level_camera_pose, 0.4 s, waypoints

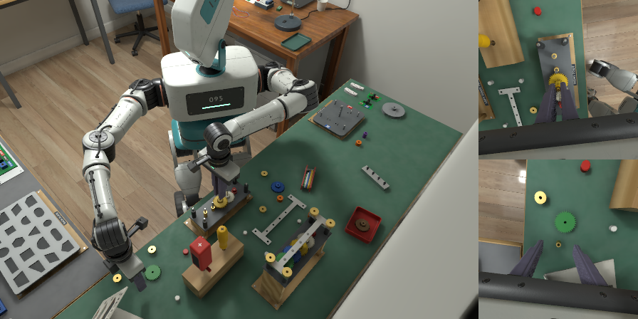R -289 983 388, 0 100 0, 73 0 -69, 64. L -47 913 641, 0 100 0, -73 0 68, 11. Base. Camera 1029, 1 76 65, 100 -2 0
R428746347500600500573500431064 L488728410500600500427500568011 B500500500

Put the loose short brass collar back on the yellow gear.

R428752347 L488732410500600500427500569000
